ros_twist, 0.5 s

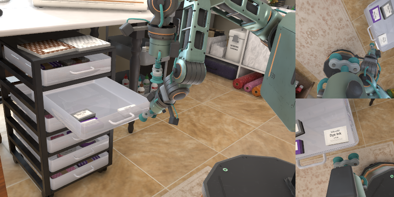R 503 -131 490, 41 -41 -82, -71 -70 -1, 40. L 495 83 723, 0 0 -100, 0 -100 0, 40. Camera 525 779 994, -2 -90 -43, -100 -2 8

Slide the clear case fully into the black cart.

right_twist: {linear: {x: 0.000, y: -0.002, z: -0.006}, angular: {x: -0.02, y: -0.02, z: 0.00}}
right_gripper: {position: 0.040}
left_twist: {linear: {x: 0.000, y: 0.000, z: 0.000}, angular: {x: 0.00, y: 0.00, z: 0.00}}
left_gripper: {position: 0.040}
